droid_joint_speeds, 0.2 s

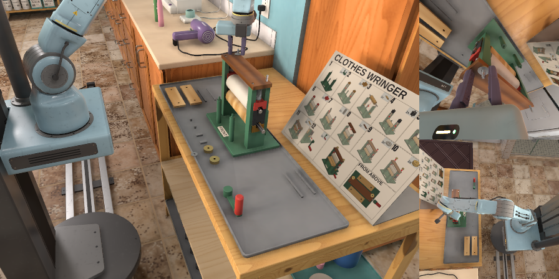R joints -14 36 -27 87 -1 71 83, 619 -28 244, 1 1 -100, 86 -51 1, 29. Torso joints 521. Base. Camera 176 -967 644, 28 76 -58, 94 -34 1

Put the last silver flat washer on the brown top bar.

[0.01, -0.10, -0.02, -0.10, -0.13, 0.22, -0.09, 0.60, 0.000, 0.000, 0.000, 0.00]
